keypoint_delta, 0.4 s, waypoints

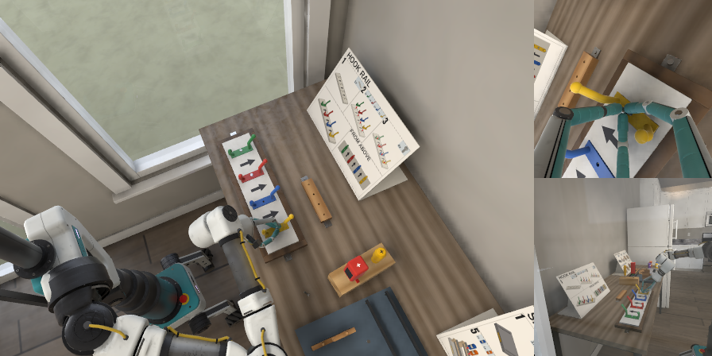R -69 1130 347, 59 77 24, -71 64 -30, 4, tips 0 -8 199, 7 5 199, -8 4 199. Base. Camera 1176, -8 90 42, 100 9 0

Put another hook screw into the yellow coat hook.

R479523491528462513540462518t500504499i497496499m503496499 B500500500
